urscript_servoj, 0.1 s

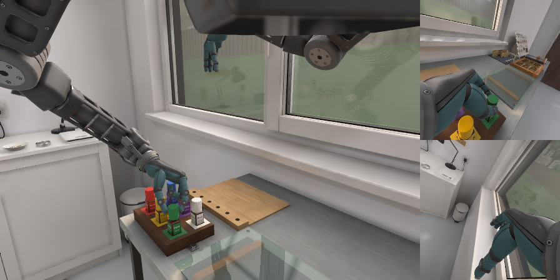R joints 58 8 -43 79 20 -90 39, 672 -44 420, 0 0 -100, 100 1 0, 96, tips 15 -12 123, 21 106 124, 4 106 125, -13 107 122. L joints 54 41 -104 77 128 -70 -69, 279 175 97, -69 9 -72, 15 99 -2, 12, tips 16 -28 124, 15 -66 125, 7 -45 62, -10 -42 56. Torso joints 492. Camera -325 234 432, 93 -25 -27, -26 -96 -3
servoj([1.0111, 0.1447, -0.7460, 1.3811, 0.3539, -1.5640, 0.6776]) # right
rq_move(0) # right
set_thumb([0.015, -0.012, 0.123]) # right
set_index([0.021, 0.106, 0.124]) # right
set_middle([0.004, 0.106, 0.125]) # right
set_ring([-0.013, 0.107, 0.122]) # right
servoj([0.9416, 0.7083, -1.8161, 1.3509, 2.2278, -1.2134, -1.2015]) # left
rq_move(223) # left
set_thumb([0.016, -0.028, 0.124]) # left
set_index([0.015, -0.066, 0.125]) # left
set_middle([0.007, -0.045, 0.062]) # left
set_ring([-0.010, -0.042, 0.056]) # left
set_torso([0.492])

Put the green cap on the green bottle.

servoj([0.9525, 0.7216, -1.8143, 1.3759, 2.2231, -1.2176, -1.1882]) # left
rq_move(201) # left
set_thumb([0.015, -0.020, 0.124]) # left
set_index([0.015, -0.073, 0.125]) # left
set_middle([0.007, -0.044, 0.065]) # left
set_ring([-0.010, -0.041, 0.058]) # left
